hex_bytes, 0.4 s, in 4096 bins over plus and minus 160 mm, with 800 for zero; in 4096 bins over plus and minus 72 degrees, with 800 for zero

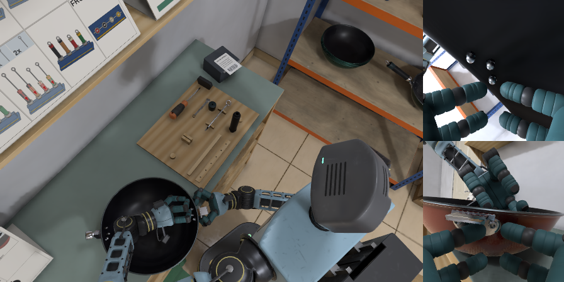R 19 1030 269, -92 -24 -30, -27 -12 95, 13, tips 19 -15 109, 19 15 109, -19 14 109, -19 -14 109. L 17 996 283, 86 23 46, -46 74 49, 12, tips 19 14 109, 19 -14 109, -19 -14 110, -19 14 109. Base. Camera 1090, 8 88 46, 100 -9 0

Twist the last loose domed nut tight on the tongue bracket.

7E27E37687D67F87B5E1280080080080080080080080080080080080088F8BB7C568D82E379E62800800800800800800800800800800800800800800800
